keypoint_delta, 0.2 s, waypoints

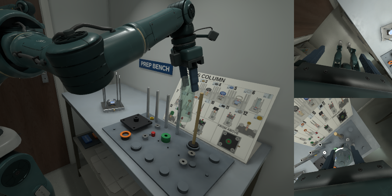R 144 132 475, 27 96 7, 25 0 -97, 48. L -614 73 873, 0 100 0, 97 0 -25, 110. Base. Camera 412, 1 36 93, 100 -3 0

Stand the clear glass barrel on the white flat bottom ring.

R463490541492501499502501511 L500500501
